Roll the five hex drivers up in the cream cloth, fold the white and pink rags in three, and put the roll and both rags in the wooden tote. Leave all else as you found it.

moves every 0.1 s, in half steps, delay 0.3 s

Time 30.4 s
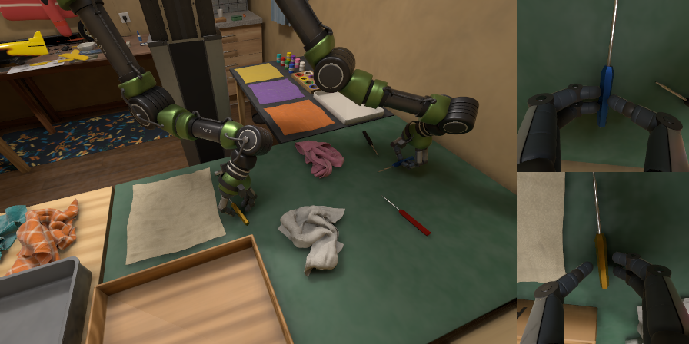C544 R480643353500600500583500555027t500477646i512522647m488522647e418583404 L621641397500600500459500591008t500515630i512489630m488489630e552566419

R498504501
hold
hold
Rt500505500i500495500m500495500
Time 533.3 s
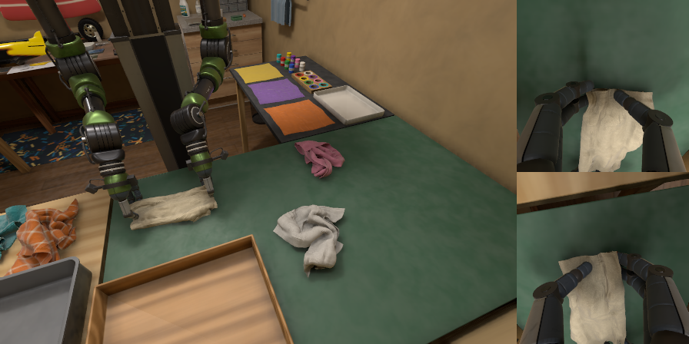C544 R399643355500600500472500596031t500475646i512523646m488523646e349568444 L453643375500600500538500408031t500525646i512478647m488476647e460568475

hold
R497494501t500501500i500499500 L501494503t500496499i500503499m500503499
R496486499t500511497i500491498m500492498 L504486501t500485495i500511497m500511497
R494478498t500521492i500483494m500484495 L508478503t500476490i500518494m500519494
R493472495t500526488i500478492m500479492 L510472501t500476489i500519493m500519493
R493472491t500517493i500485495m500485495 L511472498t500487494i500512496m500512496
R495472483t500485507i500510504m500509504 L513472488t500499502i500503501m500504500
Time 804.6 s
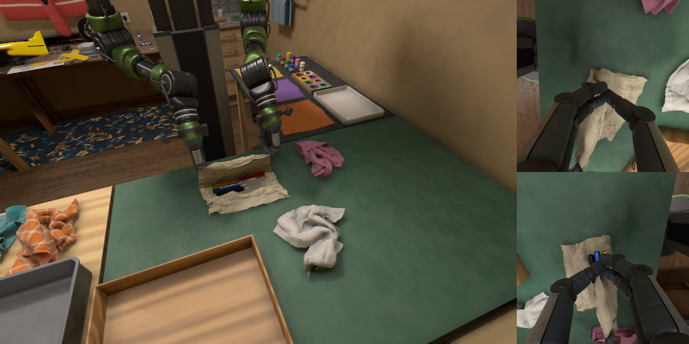C544 R450620379501600497468504595000t500495645i512503647m488504647e380554455 L505621397501600496548496412000t500506646i512498647m488497647e493553500

hold
R499500502
hold
hold
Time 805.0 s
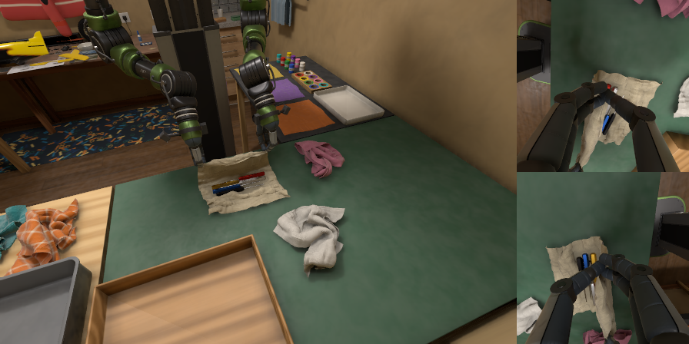C544 R448621384500600500468500595000t500495645i512503647m488504647e378553457 L503622402500600500548500412000t500506646i512498647m488497647e494552503

R497504509 L499502510502498501500
R491510518502500501500 L497506520502496501500
R485516531 L494514534502494501500
R480522540502500501500 L491520543503492499500
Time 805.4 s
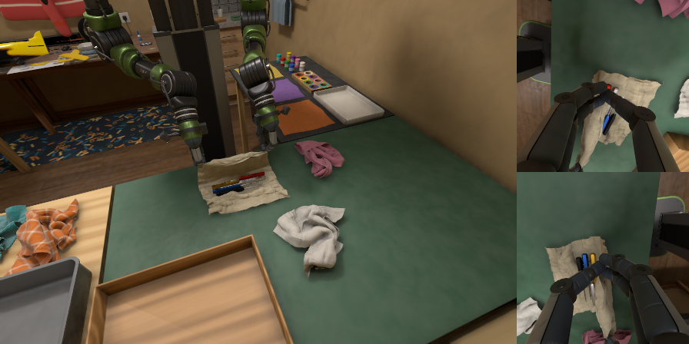C544 R448622384500600500468500595000t500495645i512503647m488504647e378553457 L503622402500600500548500412000t500506646i512498647m488497647e494552503

R477528547502500501500 L489526549502490501500
R478532550 L488530553502492501500
R478536550 L487534550
R481540548 L487538550
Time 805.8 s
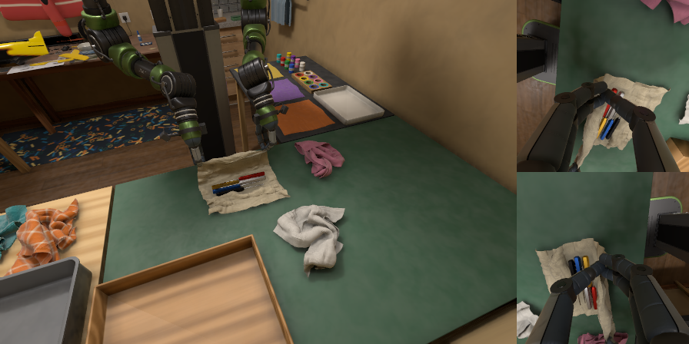C544 R446624389500600501468499595000t500495645i512503647m488504647e375553458 L502625407499600501551501414000t500506646i512498647m488497647e494552506

R482540545 L486540546
R484542541 L487542544
R485540537 L489542538498500499500
R486540533498500499500 L490540535
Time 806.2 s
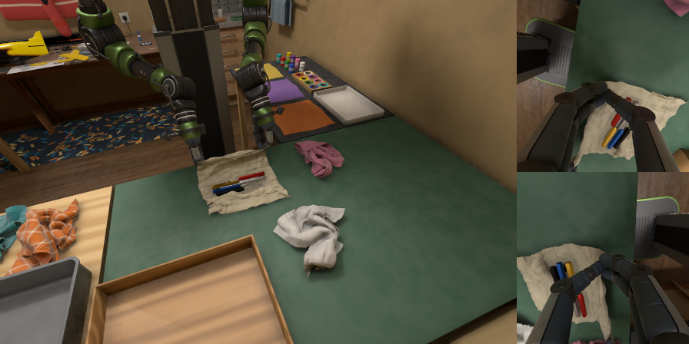C544 R443630397500600502468498595000t500495645i512503647m488504647e370552461 L500630415499600502554502416000t500506646i512498647m488497647e495550511

R487540530 L491540531
R489538526498500499500 L493536525499500497500
R491530520 L495530521
R493524514 L497524516
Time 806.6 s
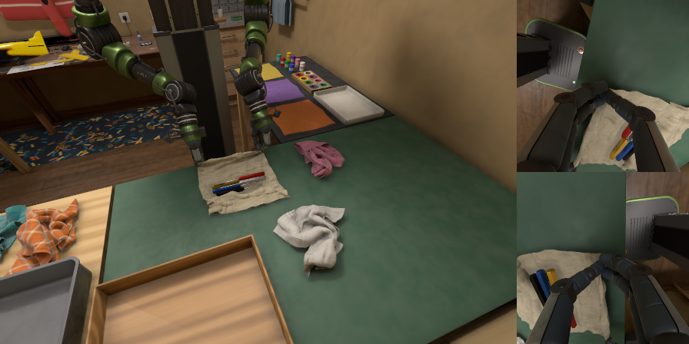C544 R441637403500600501468499595000t500495645i512503647m488504647e367551461 L498637422499600501554501416000t500506646i512498647m488497647e497549515

hold
hold
R497502501
hold
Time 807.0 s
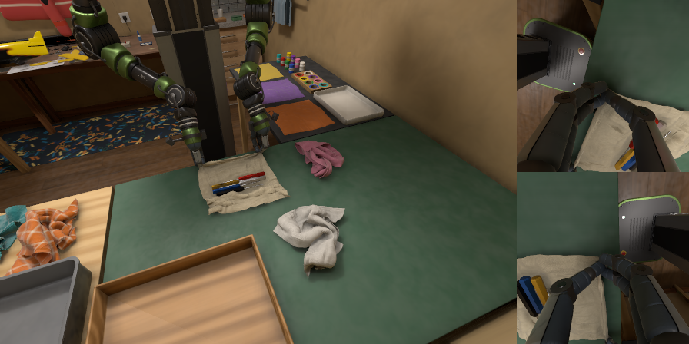C544 R440642406500600500468500595000t500495645i512503647m488504647e365551460 L497642425500600500554500416000t500506646i512498647m488497647e499548516

hold
R501504503 L497504501
R505506504 L495506502
hold
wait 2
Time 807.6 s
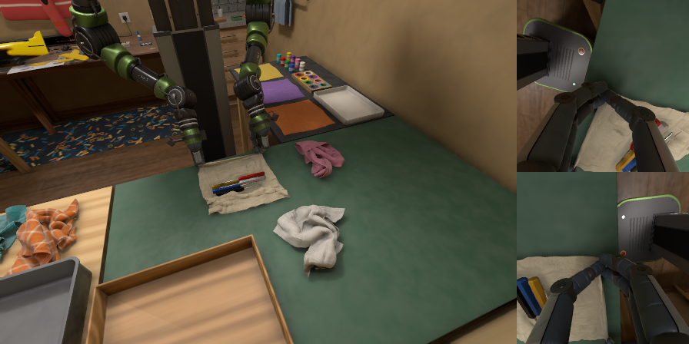C544 R440643406500600501468500595000t500495645i512503647m488504647e365551460 L497643425500600500554500416000t500506646i512498647m488497647e499548516

hold
Rt500524485i500481490m500480489 Lt500475484i500518489m500521488
Rt500511493i500493495m500492494 Lt500489492i500506495m500508494
Rt500495499i500507499m500506499 Lt500504498i500493499m500493498
Rt500489500i500511500m500511499 Lt500510500i500488500m500488499
Rt500487501i500512501m500512500 Lt500512501i500487501m500487500
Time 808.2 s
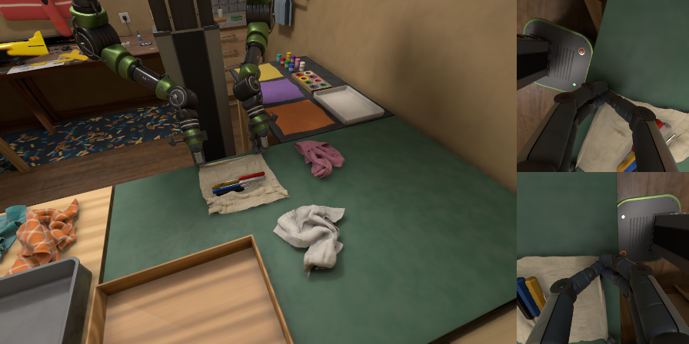C544 R441643407500600501468499595000t500495645i512503647m488504647e366551459 L496643425500600501554500416000t500506646i512497646m488497647e500549515

Rt500491501m500509501
Rt500497501i500503501m500503501 Lt500503501i500496501m500496501
Li500500501m500500501
Rt500501500 Lt500499500i500501500
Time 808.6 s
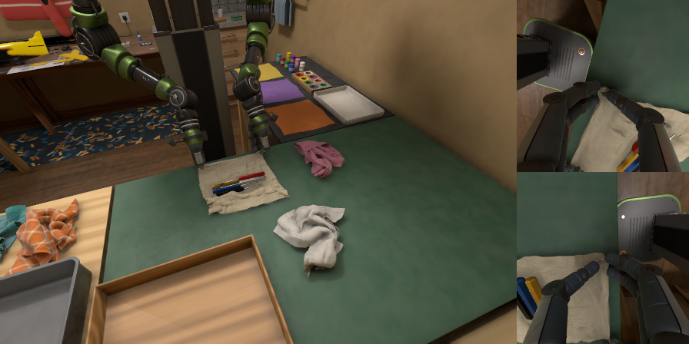C544 R441643407500600501468499595012t500485645i512514646m488514646e366551459 L496643425500600501554500416012t500515645i512486646m488486646e500549515

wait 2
R497496501 L500496500
R496490499 L503490499
R494484498 L504484499
R494478494498500499500 L507478498
R494474487 L511474493497498501500
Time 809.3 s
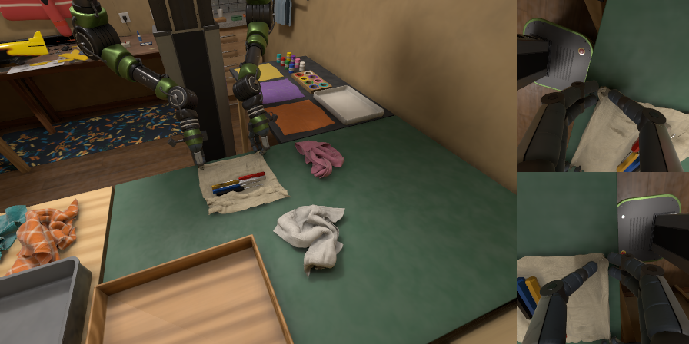C544 R441643407500600501468499595014t500484645i512515647m488515647e366551459 L496643425500600500554500416014t500516645i512485646m488485647e500549515

R495472477 L515470486
R497472471 L517472481
R497478471 L517476481500500500500
R499484478 L514484486
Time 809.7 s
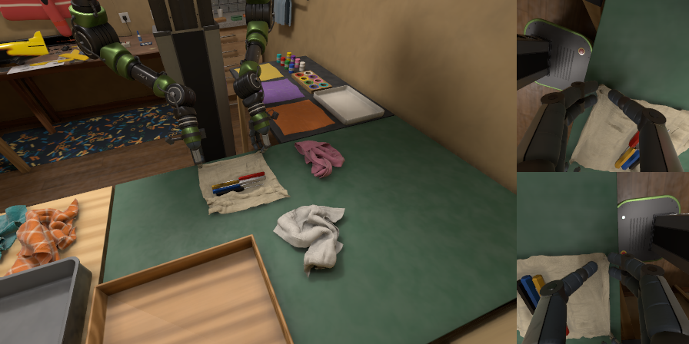C544 R440640406500600500468500595014t500484645i512515647m488515647e365550460 L497640424500600500554500416014t500516645i512485646m488485647e499548517

hold
hold
hold
hold
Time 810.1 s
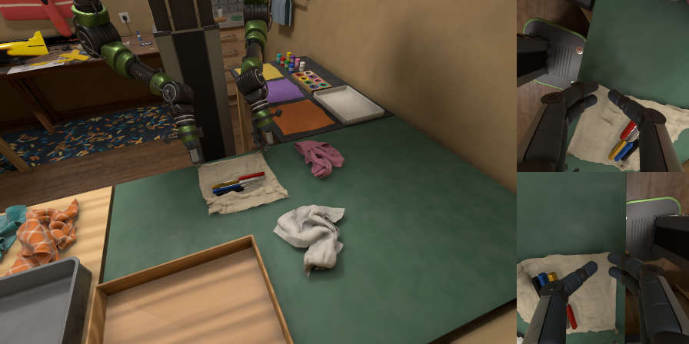C544 R439636401500600500468500595014t500484645i512515647m488515647e366550462 L500636421499600500554500416014t500516645i512485646m488485647e496548516

R504500489t500499500i500501500m500501500 L503500486500502500500t500501500i500499500m500499500
R512500472 L509500469
R520498450502500501500 L517498445502504501500
R526498433 L525498428502506501500
R527496423 L529498417502508501500
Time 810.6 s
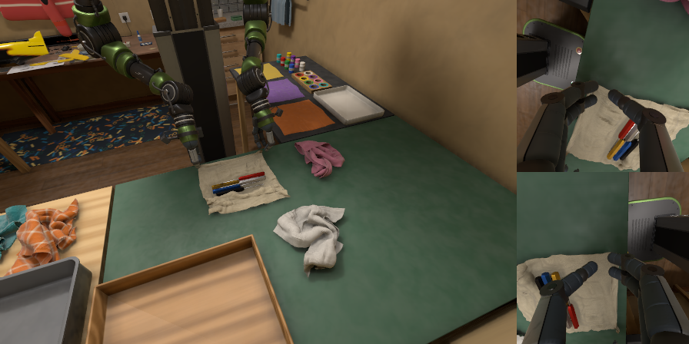C544 R440636400500600500468500595014t500484645i512515647m488515647e366550462 L500636421500600500554500416014t500516645i512485646m488485647e496549516

R529496419502500501500 L531496411502508501500
R529496417 L531496411502508501500
R529496417502500501500 L529496411502506501500
R531496418502500501500 L529496413502506501500
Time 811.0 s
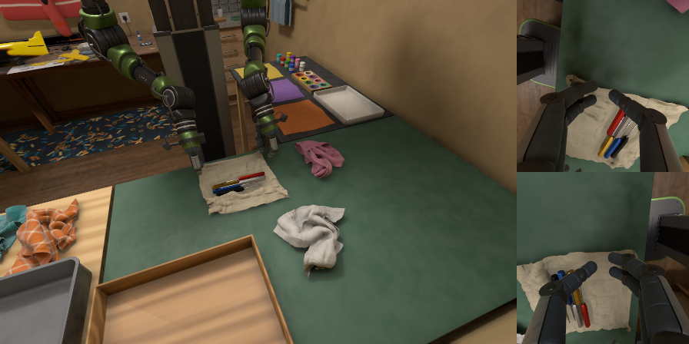C544 R443636391500600501468499595016t500483645i512516647m488516647e374553459 L504636411499600501552501414016t500517645i512484646m488484647e493552507

R530496420 L529496413502506501500
R529498423502500501500 L527498416502506501500
R529502430502500501500 L526502420502506501500
R529506436502500501500 L521506427502504501500
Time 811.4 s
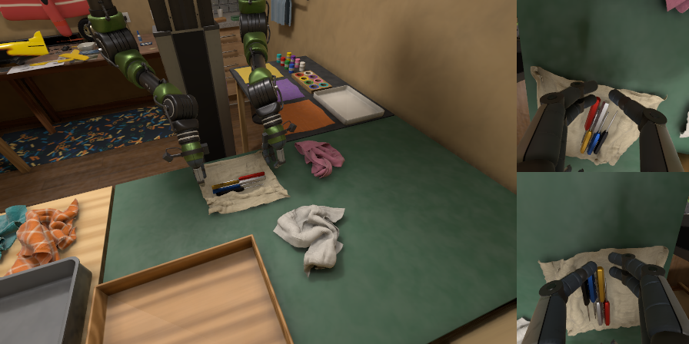C544 R448635377500600502468498595016t500483645i512516647m488516647e385554452 L509635396499600502548503412016t500517645i512484646m488484647e493554492

R531510443504500501500 L517510434502502501500
R530514445 L516512438502500501500
R531514449504500501500 L514514441504500501500
R526512456 L512512447
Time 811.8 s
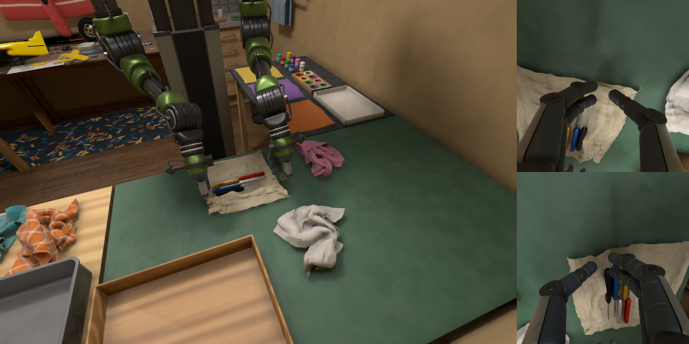C544 R453636365499600504468496595016t500483645i512516647m488516647e394554442 L513636382498600504545504411016t500517645i512484646m488484647e495554478

R520508467 L508508458
R512504479 L504504476
L501500490
hold
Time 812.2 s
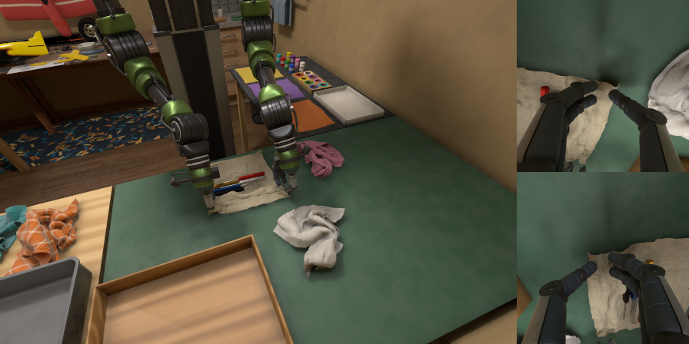C544 R458638356498600506468494595016t500483645i512516647m488516647e402553432 L516638372497600506545507411016t500517645i512484646m488484647e497553465

L499498502
hold
R499500502
hold
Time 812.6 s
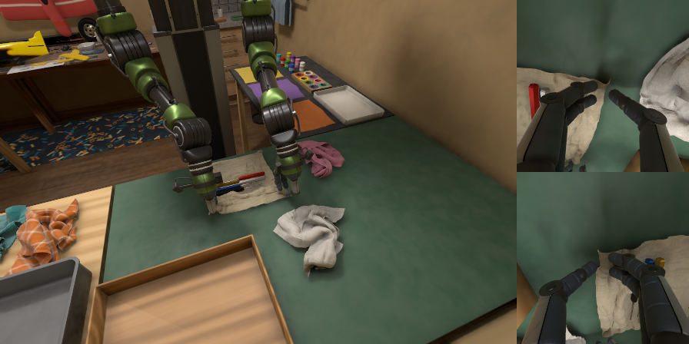C544 R460639353498600506468493595016t500483645i512516647m488516647e404552430 L516639369497600506545507411016t500517645i512484646m488484647e497552461

hold
R499500502
hold
R499500502
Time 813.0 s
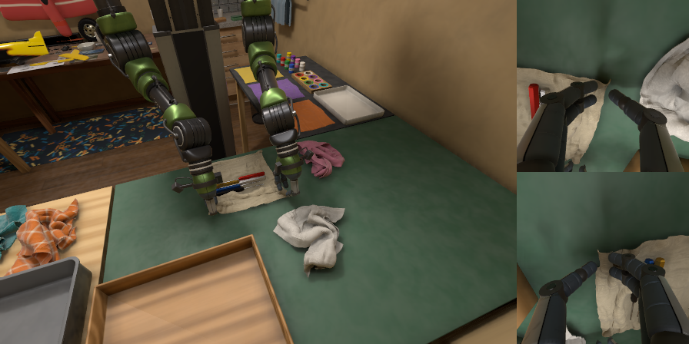C544 R460639353498600506468494595016t500483645i512516647m488516647e404552429 L516639369497600506545507411016t500517645i512484646m488484647e497552461

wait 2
R499506504502500501500 L497506503502500501500
R497514508 L494514504
R499522510 L492522506504500501500
R499524510502500501500 L491524507
R499522508 L494522504
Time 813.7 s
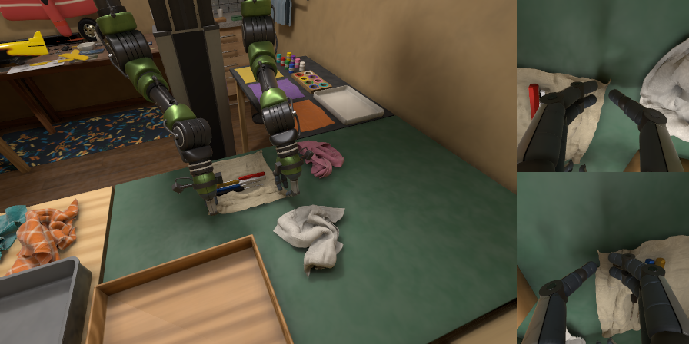C544 R460640353498600506468493595016t500483645i512516647m488516647e404552429 L516639369497600506545507411016t500517645i512484646m488484647e497552461

R498516506 L496516505
R499512504 L499512502
R499508502 L499506502
L499504502
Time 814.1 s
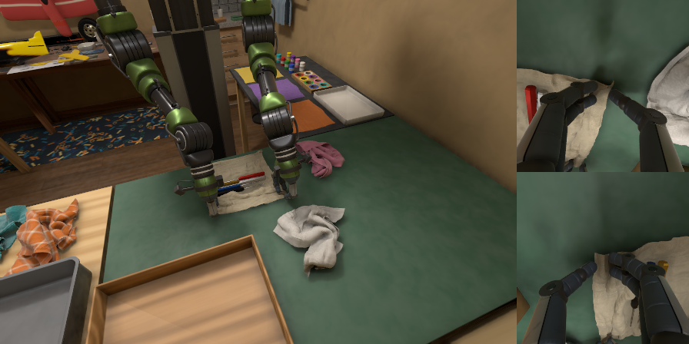C544 R460643355498600508468492594016t500483645i512516647m488516647e405551428 L515643369497600508545509411016t500517645i512484646m488484647e497552459

hold
hold
Rt500502501i500494500m500495500 Lt500497500i500504500m500505499
Rt500503501 Lt500496500
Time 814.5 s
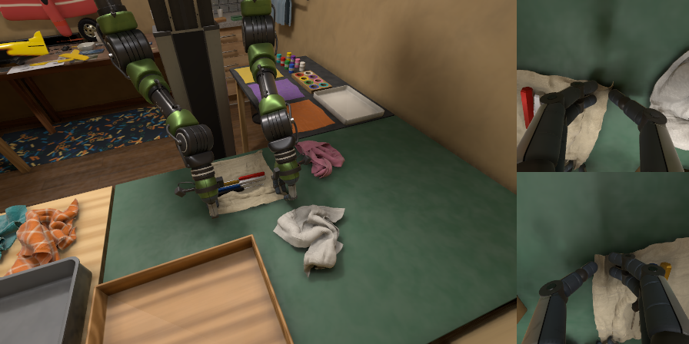C544 R460645355498600507468492594015t500484645i512516647m488516647e405551428 L515645369497600508545508411015t500517645i512484646m488484647e497551459

Rt500503501i500494500m500494500 Li500505500m500505500
Rt500504500i500493499m500494499 Lt500496500i500505500m500504500
Rt500505500i500493499m500494500 Lt500496500i500505500m500504500
Rt500505500i500494500m500495500 Lt500496500i500505500m500505500
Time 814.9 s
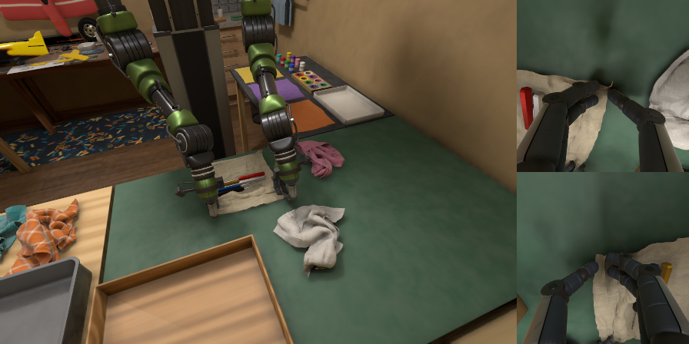C544 R460645354498600507468493595009t500486645i512512647m488512647e405551428 L515645369497600507545508411010t500514645i512487646m488488646e497551458

Rt500505500i500495500m500495500 Lt500496500i500505500m500505500
Rt500505500i500495500m500494500 Lt500496500i500505500m500505500
Rt500505500m500494500 Lt500496500i500505500m500505500
Rt500506500 Lt500496500i500505500m500505500
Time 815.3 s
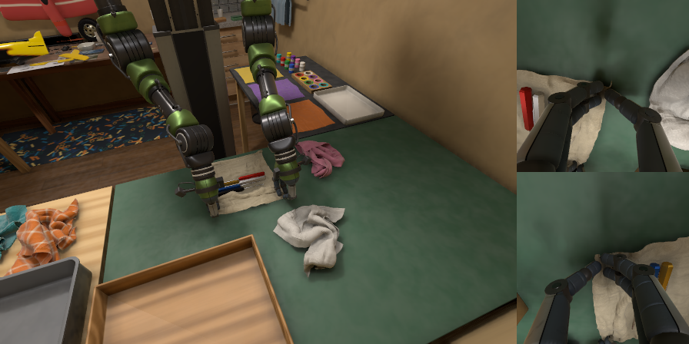C544 R460645354498600507468493594000t500490646i512505647m488506647e405551428 L515645369497600507545508411001t500510645i512493647m488492647e497551458

Rt500502499m500498499 Lt500496500m500504500
Rt500506497i500493497m500495497 Lt500495500
Rt500510495i500490496m500492496 Lt500494500
Rm500492497 Lt500497499i500504498m500503499
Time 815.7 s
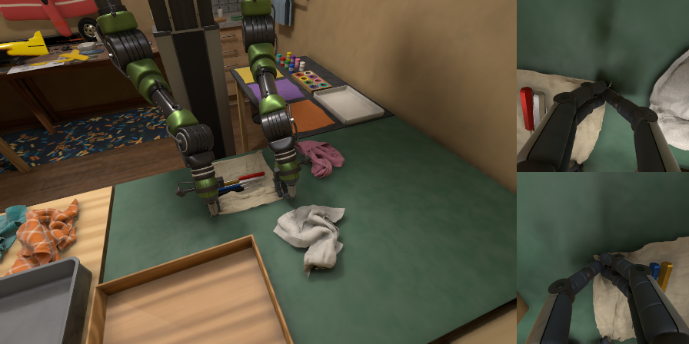C544 R460644354498600507468493594000t500491647i512504648m488503648e405551428 L515645369497600508545508411000t500508646i512496648m488497647e497551458

Rt500511496 Lt500493497i500508497m500506498
Ri500491496 Lt500490495i500510496m500509496
Rm500492496
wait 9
Rt500517492i500486493m500487494 Lt500485492i500513493m500512494
Rt500525486i500479489m500481489 Lt500477486i500520489m500518490
Rt500529482i500476486m500478486 Lt500473483i500523487m500521488
Rm500478487 Lm500521488
Rt500528483 Li500522487m500520488
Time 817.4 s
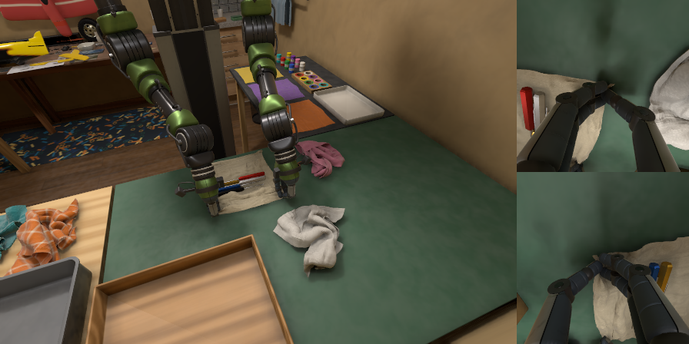C544 R460644354498600507468493594000t500491646i512503648m488502647e405551428 L515645369497600508545508411000t500505646i512498647m488499647e497551458

Lt500478485
hold
hold
R497500503 L499496502
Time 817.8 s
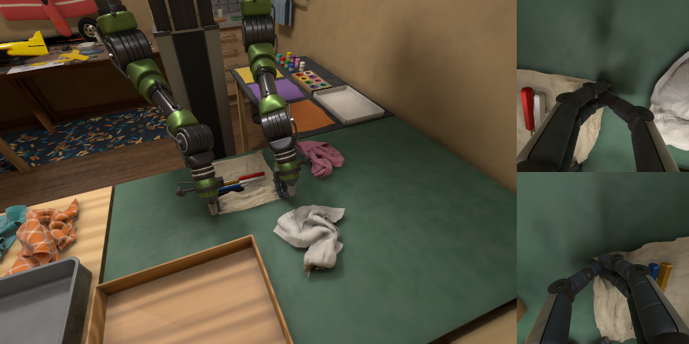C544 R460645355498600507468492594000t500493645i512502647m488500647e405551428 L515645370497600508545508411000t500501643i512499647m488502646e497551458

R497494503500500500500 L499492504498500499500
R497486503498500499500 L499484504496500499500
R497478503494500498500 L498476506494500498500
R495470507 L497468509494500498500
R493464513494500498500 L495464515494500498500
R492460516 L492460523
R490458522496500499500 L489456526496500499500
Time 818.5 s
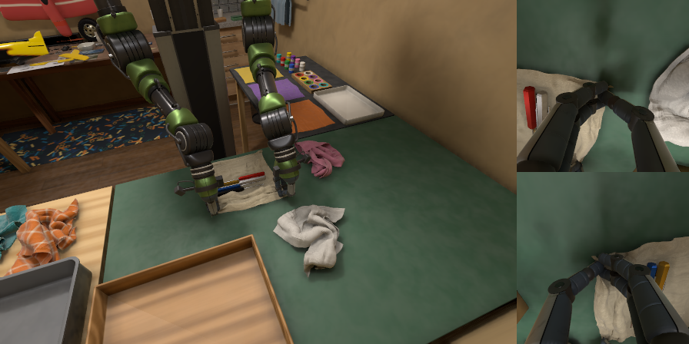C544 R460643355498600507468493595000t500493645i512502647m488500646e404552429 L515643370497600507545507411000t500501643i512499647m488502646e497552461

R489458524 L487458531
R487462530 L485462535
R486468533 L487468538
R486472533 L486472540
